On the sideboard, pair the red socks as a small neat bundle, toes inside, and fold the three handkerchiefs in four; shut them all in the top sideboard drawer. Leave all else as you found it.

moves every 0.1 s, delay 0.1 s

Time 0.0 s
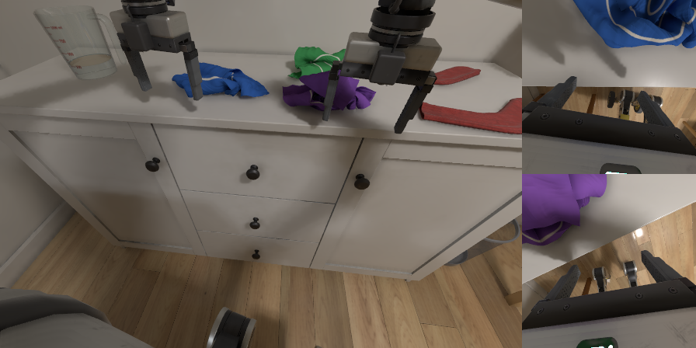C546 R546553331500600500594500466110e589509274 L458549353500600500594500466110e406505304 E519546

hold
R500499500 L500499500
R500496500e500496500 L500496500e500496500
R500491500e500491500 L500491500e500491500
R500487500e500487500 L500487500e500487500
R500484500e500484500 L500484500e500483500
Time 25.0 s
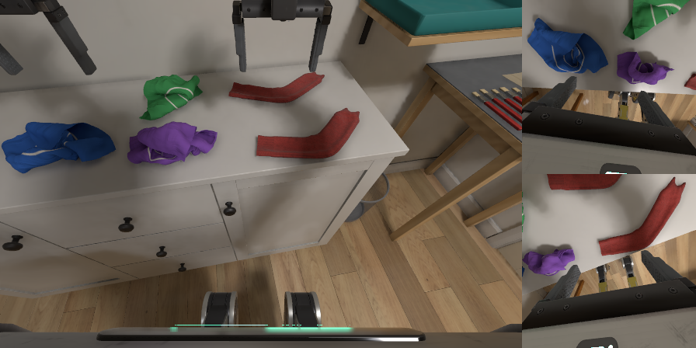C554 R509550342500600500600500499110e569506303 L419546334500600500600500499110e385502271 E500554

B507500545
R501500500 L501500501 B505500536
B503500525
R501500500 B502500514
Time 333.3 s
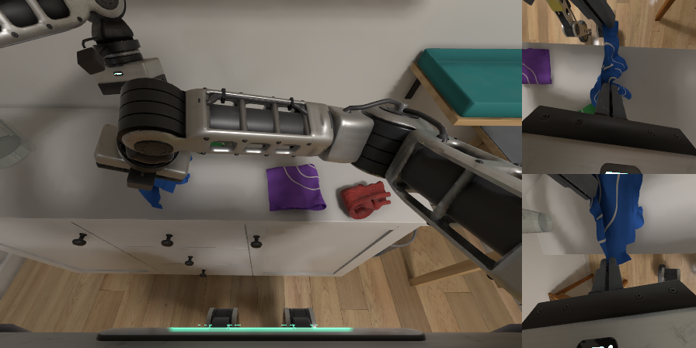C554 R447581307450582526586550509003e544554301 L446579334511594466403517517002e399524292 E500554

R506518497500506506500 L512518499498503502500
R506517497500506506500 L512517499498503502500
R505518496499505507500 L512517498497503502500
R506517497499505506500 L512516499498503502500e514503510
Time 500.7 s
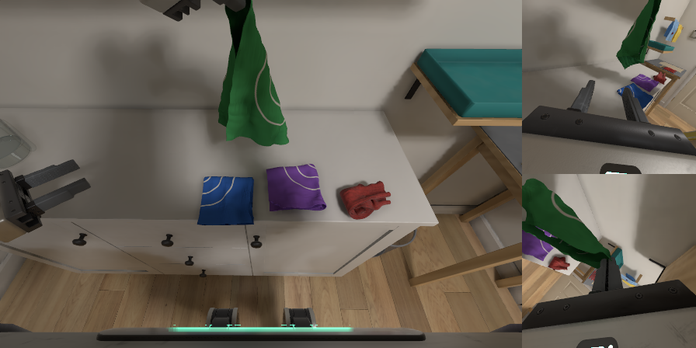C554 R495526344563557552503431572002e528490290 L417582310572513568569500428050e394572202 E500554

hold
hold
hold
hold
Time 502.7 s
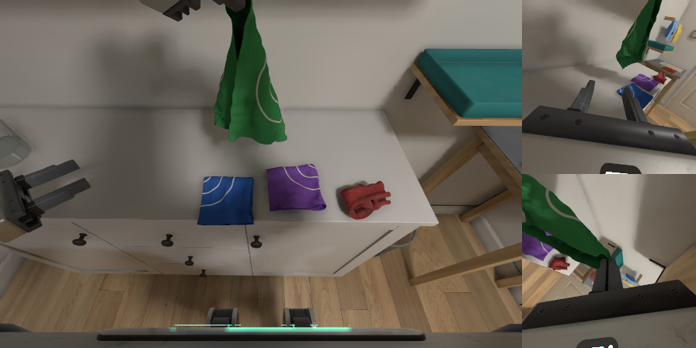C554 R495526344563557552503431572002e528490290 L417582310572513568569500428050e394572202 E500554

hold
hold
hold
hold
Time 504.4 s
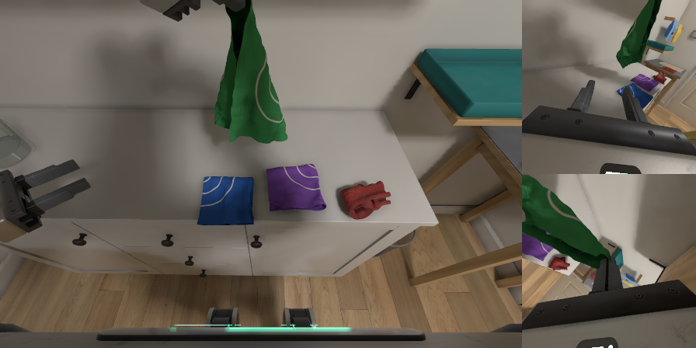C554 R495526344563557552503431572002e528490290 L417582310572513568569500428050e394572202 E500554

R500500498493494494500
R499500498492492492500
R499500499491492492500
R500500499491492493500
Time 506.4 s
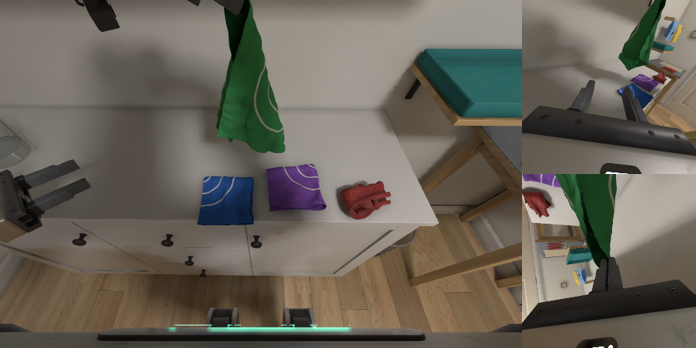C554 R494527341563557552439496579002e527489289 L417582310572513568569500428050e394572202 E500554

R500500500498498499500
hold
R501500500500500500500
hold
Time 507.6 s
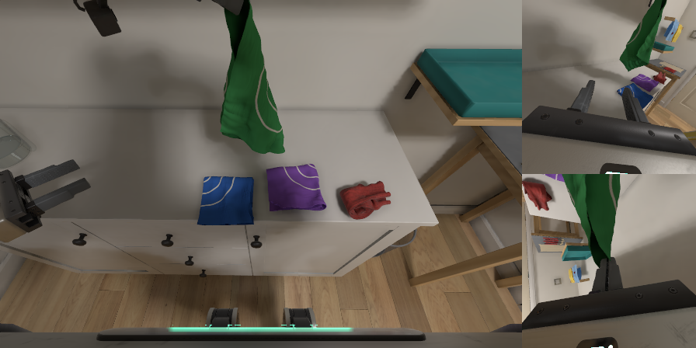C554 R494526340563557552436501577002e527489289 L417582310572513568569500428050e394572202 E500554

hold
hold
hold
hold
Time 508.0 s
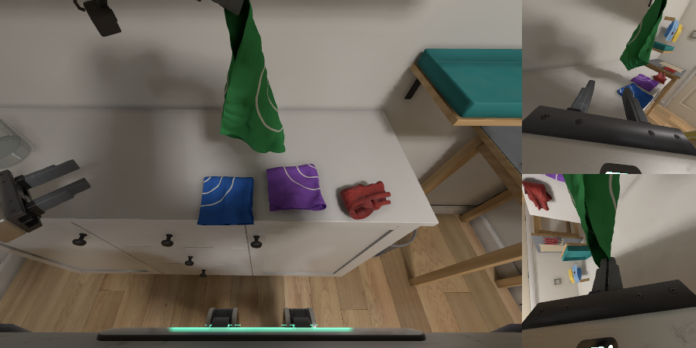C554 R494527340563557552436501577002e527489289 L417582310572513568569500428050e394572202 E500554

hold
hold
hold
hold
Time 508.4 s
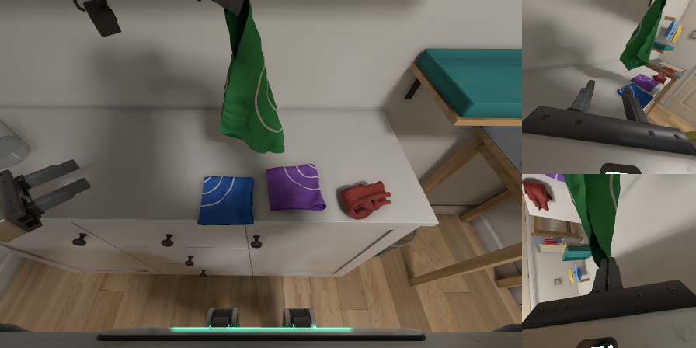C554 R494526340563557552436501577002e527489289 L417582310572513568569500428050e394572202 E500554

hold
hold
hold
L498500500
L495500499499500502500
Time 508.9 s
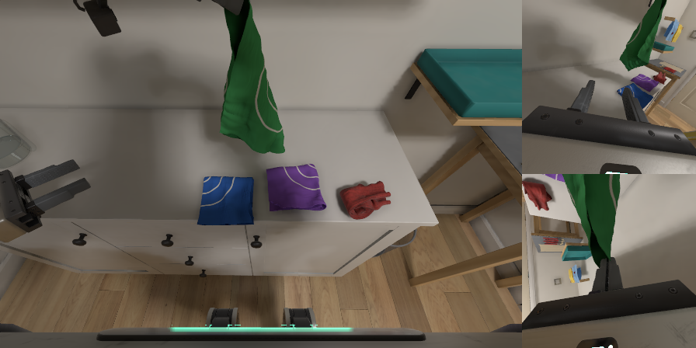C554 R494526340563557552436501577002e527489289 L417582310572513568569500428050e394572202 E500554

L492500497499500503500
L488500496498500505500
L484500495497499506500e490484496
L481498494497499507500e487479496
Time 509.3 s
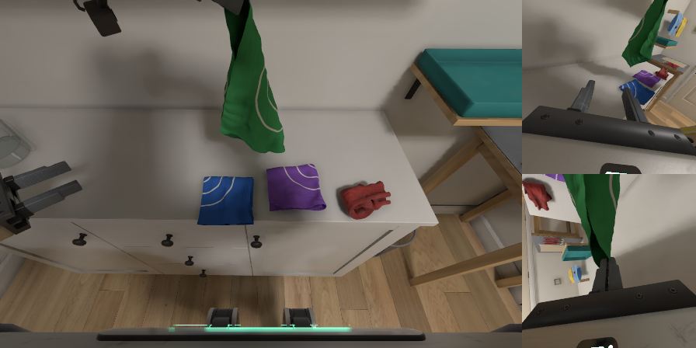C554 R494526340563557552436501577002e527489289 L413582308571519568569502428050e393569201 E500554

L478496494496500509500e486477497
L476494495496501510500e485474499
L476492496495501511500e484471501
L478490497495502512500e483468504
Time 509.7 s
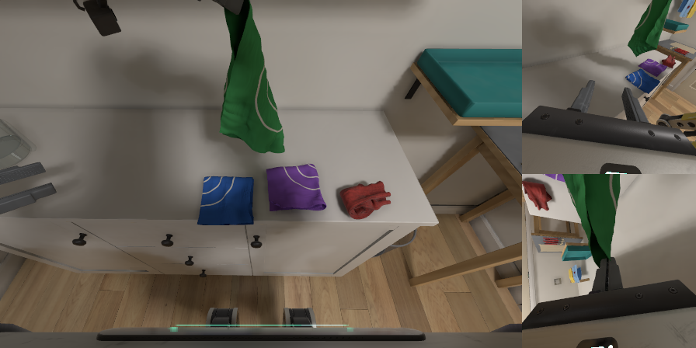C554 R494526340563557552436501577002e527489289 L403580306567532567568507427050e387560200 E500554

L480487500496504513500e483467507
L483485503496505512500e483467512
L488484507496506512500e483465516
L494483511496508512500e484466520
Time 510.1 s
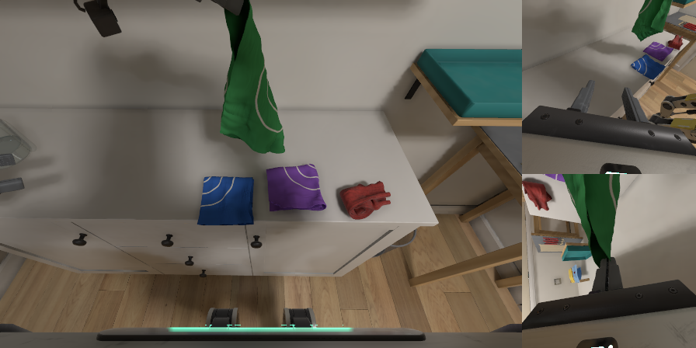C554 R494527340563557552436501577002e527489289 L395574306564548560562515423050e380546203 E500554

L500483515497509511500e485468527
L507484519497510509500e487472530
L515487521497512507500e488477535
L522489523498513505500e490482537
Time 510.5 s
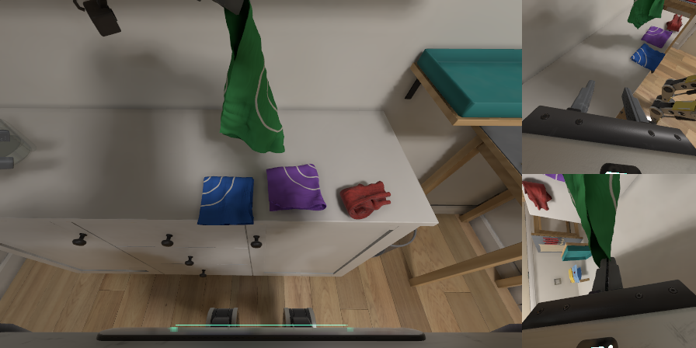C554 R494526340563557552436501577002e527489289 L396567313563561548547519414050e374532214 E500554

Re500499500 L528493524498513503500e493487540
L534495523498514501500e496494541
L539499521498514498500
L541500519499513496500
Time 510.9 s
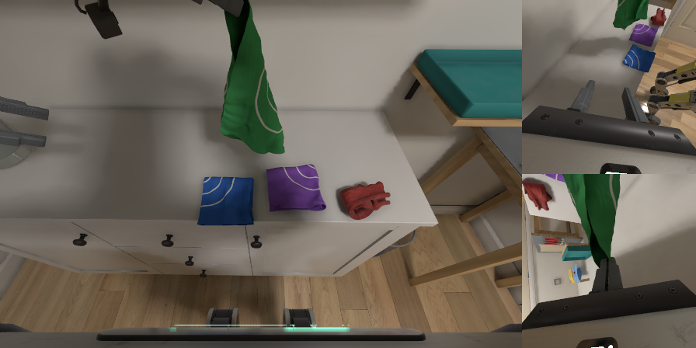C554 R494527340563557552436501577002e527489289 L409565323569564532528518406050e371527231 E500554

Re500500499 L543503516499512493500e503512536
L543504513499511491500e505519533
L546506511498511488500e507527533
L544506509497509487500e509530530
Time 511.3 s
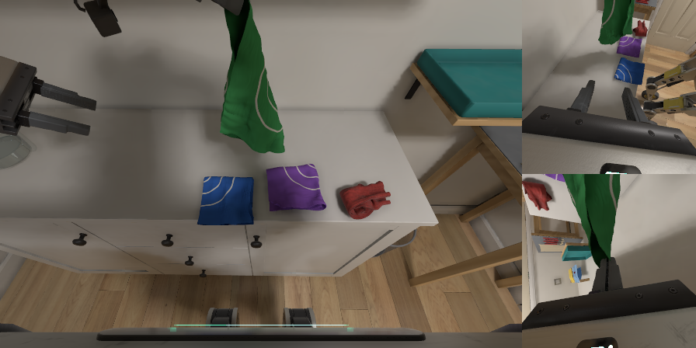C554 R494526340563557552436501577002e527488289 L427566329580557518512514402050e372530246 E500554

L535505506498507488500e509528521
L531505503498505488500e510529516
L527504502498504487500e510529511
L522504501498503487500e510527507
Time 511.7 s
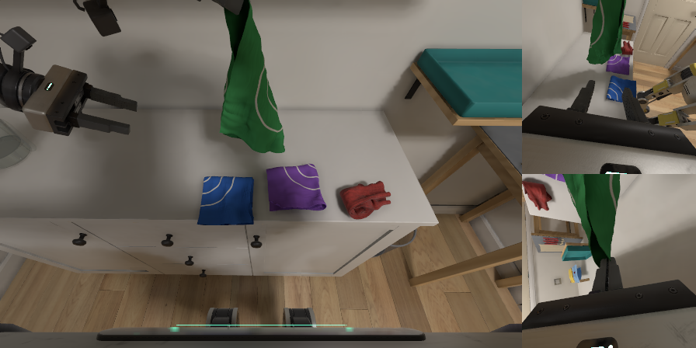C554 R494526340563557552436501577002e527488289 L442568331591542508505508400050e376543256 E500554

L518504500498502488500e511528505
L514504500497500489500e510525502
L511504500497499490500e509522500
L508503500498499491500e508519499
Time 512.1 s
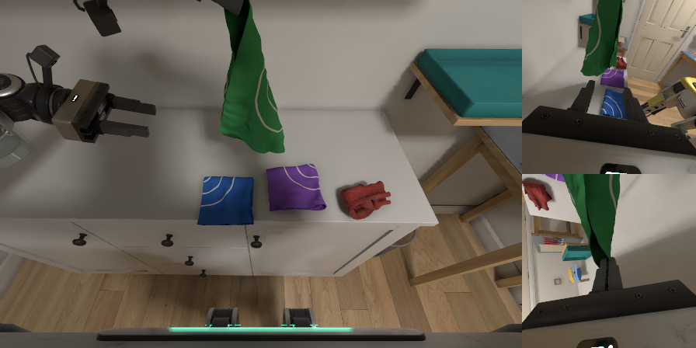C554 R494527340563557552436501577002e527488289 L450570331597525505504504400050e380555258 E500554

L505503499498499493500e507516498
L503503500499499494500e506512498
L502502500499500496500
L501501500499500497500
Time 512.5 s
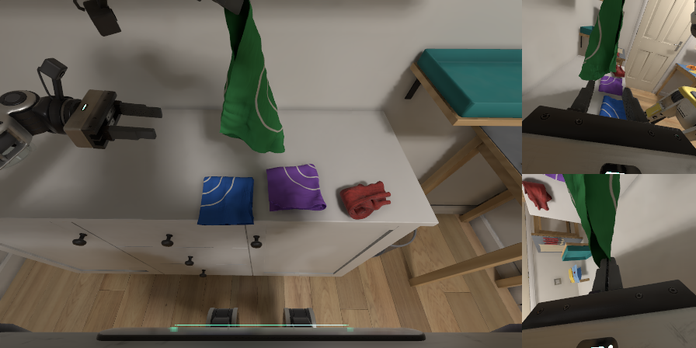C554 R494527340563557552436501577002e527488289 L452571331599515505505501400050e383562258 E500554

hold
hold
L511504500501501496496
L521507500502501491491
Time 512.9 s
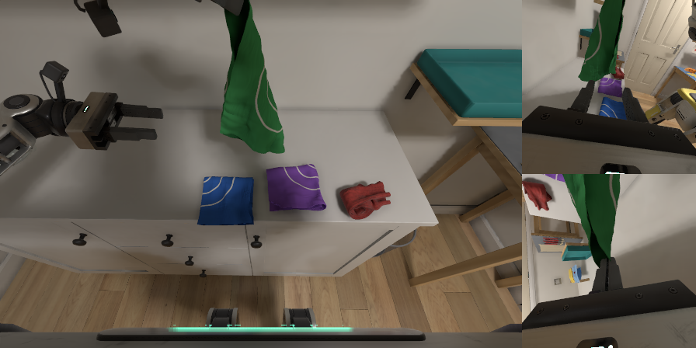C554 R494527340563557552436501577002e527488289 L452571331599513505505500400050e384563258 E500554

L525509500502501489500
L524509501502501489496
L525509501502502489500
L525509500502502489495
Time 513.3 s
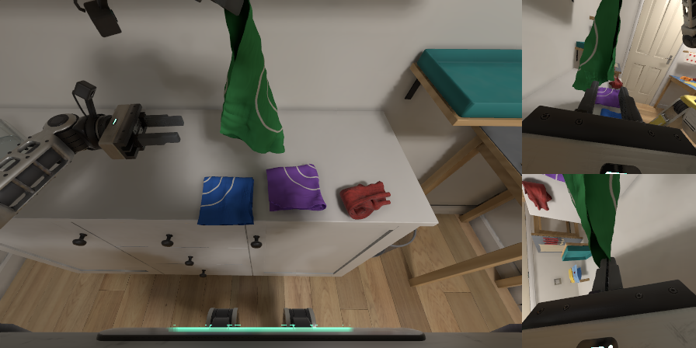C554 R494527340563557552436501577002e527488289 L463575331600497503503502400037e391571259 E500554

L525509500502502489500
L523509500502501490500
L515505500501501493500
hold
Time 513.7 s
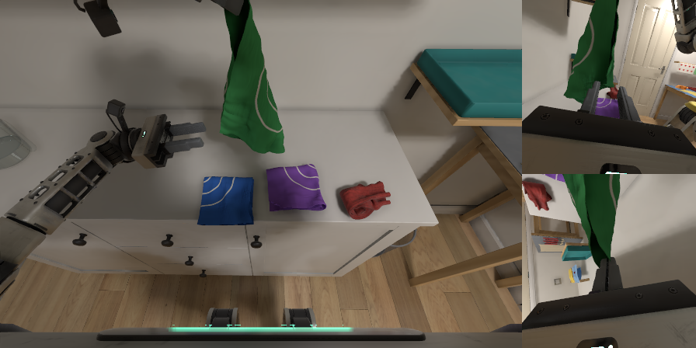C554 R494527340563557552436501577002e527488289 L473579331598481500501505400032e401580261 E500554

L500500501
hold
L500500500
hold
L504499499
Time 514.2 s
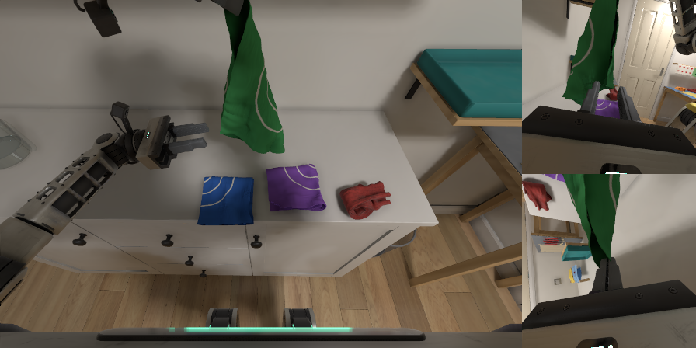C554 R494527340563557552436501577002e527488289 L473579331598480500501505400032e402581262 E500554

L509498499500500500497
L512498498
L512498498
L511498499
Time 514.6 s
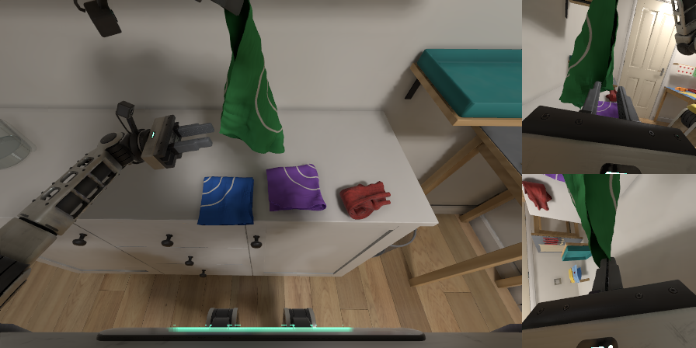C554 R494527340563557552436501577002e527488289 L477578331598480500501505400029e403582262 E500554

L511498500
L511498500
L512498500
L512498500
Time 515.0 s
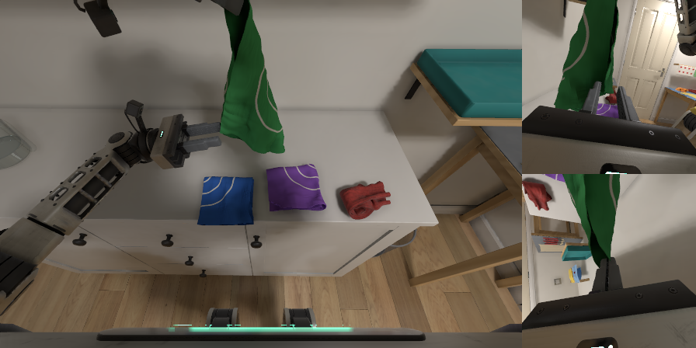C554 R494527340563557552436501577002e527488289 L482578331598480500501504400029e405583262 E500554

L511498500
L506499500
hold
L500500500
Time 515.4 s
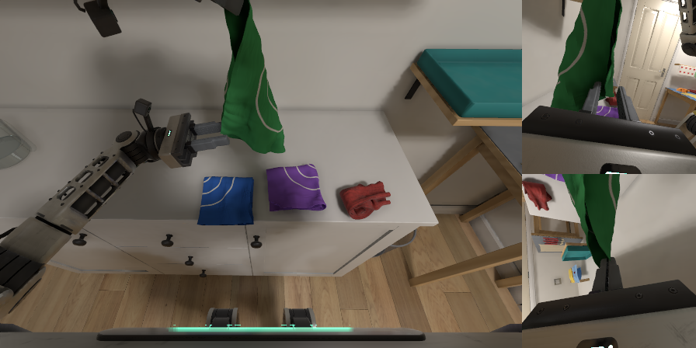C554 R494527340563557552436501577002e527488289 L485577331598480500501504400029e407584263 E500554

hold
L500500500500500500496
L503500501
L505500502500500500489
L504500502
L501500502500500500493
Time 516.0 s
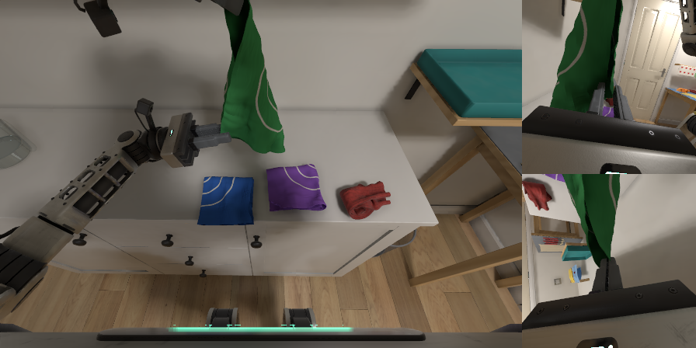C554 R494527340563557552436501577002e527488289 L487577331598480500501504400017e407584264 E500554

L500500502
L500500502500500500491
hold
L500500501
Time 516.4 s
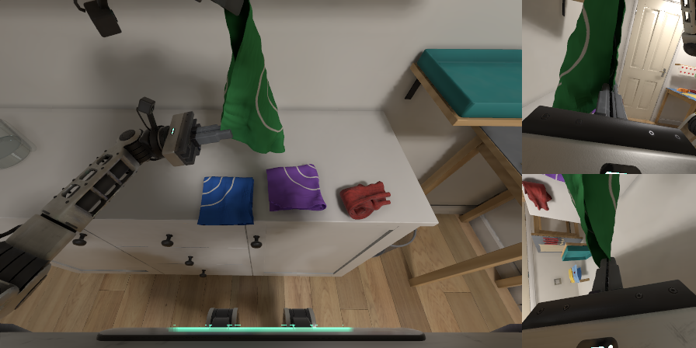C554 R494527340563557552436501577002e527488289 L487577332598480500501504400002e408584264 E500554

hold
hold
hold
R497500499503503506500e500497497 L496499499500500501500
R495500498507506512500e501493495 L492497498500500502500
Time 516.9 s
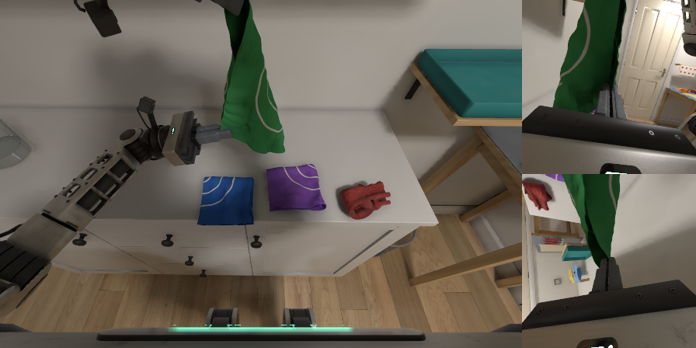C554 R493527340563558552436500577002e527488289 L487577332598480500501504400002e408584264 E500554

R494499497508508514500e503492495 L489497497499500503500
R495499497508508514500 L489497497499500503500
R495500498508508515500 L490497497499500502500
R495500498508508515500 L490498497499500502500
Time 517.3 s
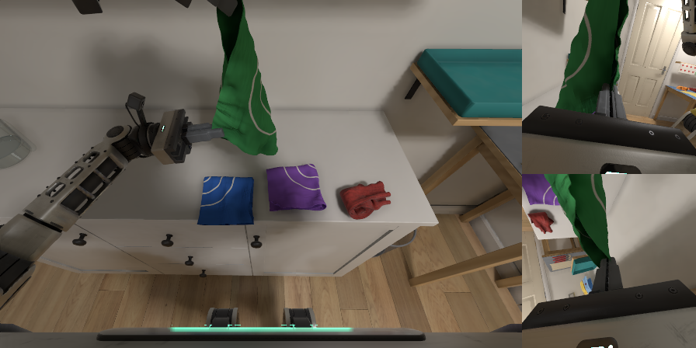C554 R491526339557563553448478582002e528486287 L482575331599484500501504400002e404582263 E500554

R495500497508508515500 L490498497499500502500
R495500497509508515500 L489497497500500502500
R495500498509508515500 L489497497500500502500
R495500498508508514500 L489497497499500503500
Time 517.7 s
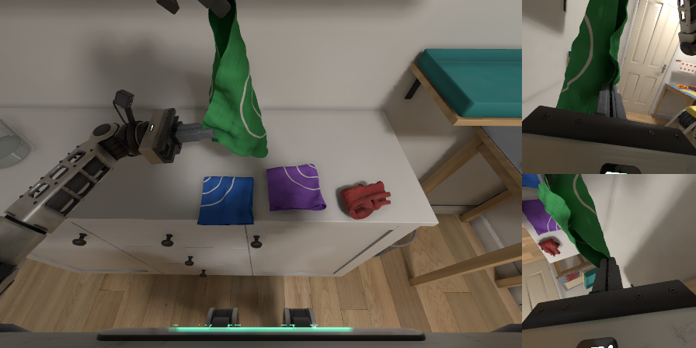C554 R489526338548568555465458583002e531484288 L478574330599487501501503400002e401580261 E500554

R494500497508508514500 L490497497499501503500
R495500498508508515500 L490497498499501502500
R495500498508508515500e507495499 L490497498499500502500
R495500498508508514500 L490497497499500503500
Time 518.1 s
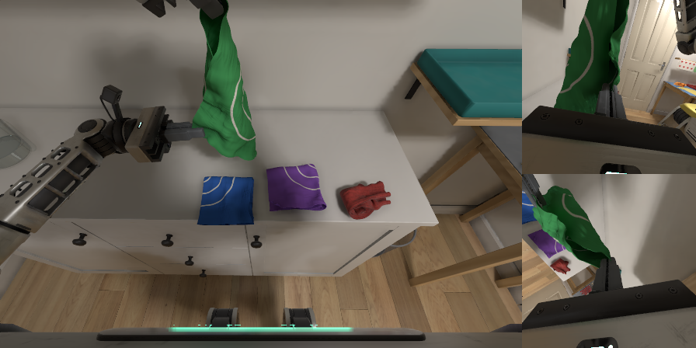C554 R487526337540571558486442580002e534483289 L473573329600491500500501400002e397578260 E500554

R495500497509508514500 L489497497
R495500497508508515500 L489497497500500502500
R495500498508508515500 L490498497499500502500e490491497
R495500498508508515500 L490497497499500503500
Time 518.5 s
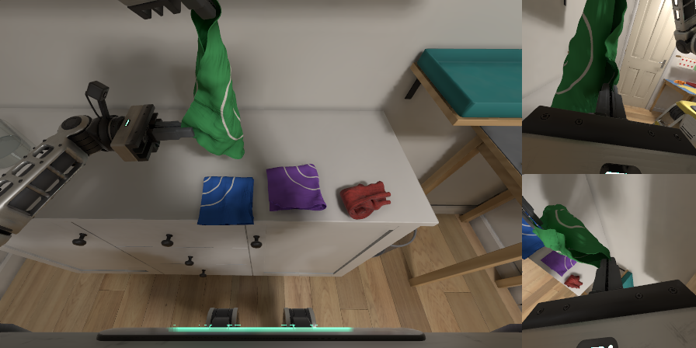C554 R484526336532571563508432573002e537482288 L469572327600495500500501400002e394575258 E500554

R494500497505508515500 L489497497500500503500
R494500496502509516500 L488497497500500504500
R494501496500510516500 L488498496499500504500
R494501496500509516500e506499501 L488498496500500504500
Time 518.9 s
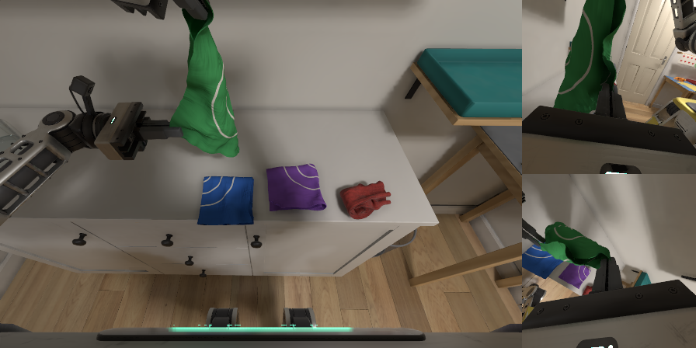C554 R482526335524573564533432565002e540481289 L464570326600500500500500400002e389571257 E500554

R494501496500509517500e508498501 L488497497500500504500
R495500496500509517500 L488497497500500504500
R495501497499509516500 L488497496500501504500
R494501497499509516500 L488498496500501504500
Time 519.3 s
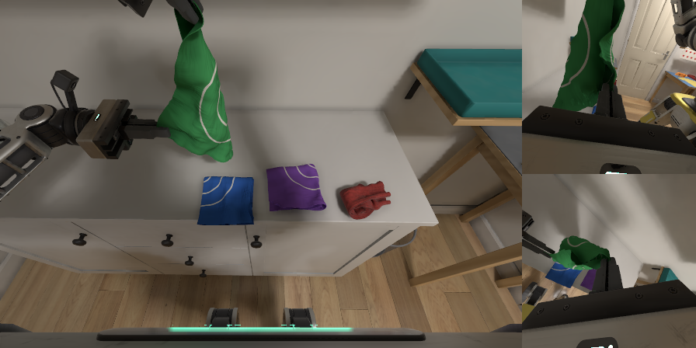C554 R480527333513578562557443559002e543481290 L459570325600506500500500400002e386567255 E500554

R494501497500510517500e509506507 L487497497500500504500
R494500496500509517500 L487497496500500504500
R494501496500509516500 L488497496500500504500
R494500496500509516500 L488498497500500504500
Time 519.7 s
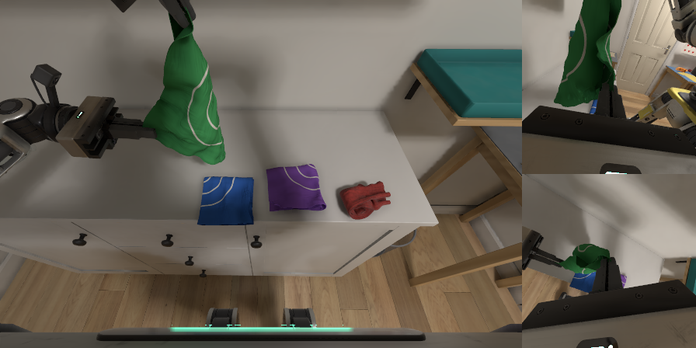C554 R477527332502580560577460550002e547483292 L453568323599512500500500400002e383563253 E500554

R494501496500509516500 L488498497500500504500
R495501497500509516500 L488498497500500504500
R496500498500505510500 L493498497
hold
